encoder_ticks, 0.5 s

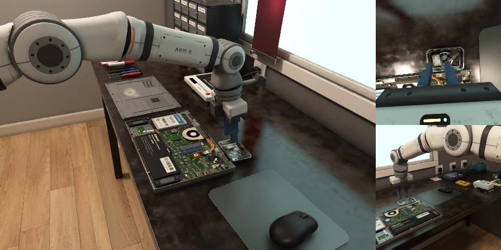R joints -54 75 33 -2 64 11, 536 636 58, 11 10 -99, 68 -73 0, 27. Torso joints 474. Camera 673 -6 487, -32 79 -53, 92 38 1
1438,2896,2423,2028,2775,2177,27,474

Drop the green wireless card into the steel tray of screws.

1436,2814,2470,2028,2815,2177,51,474
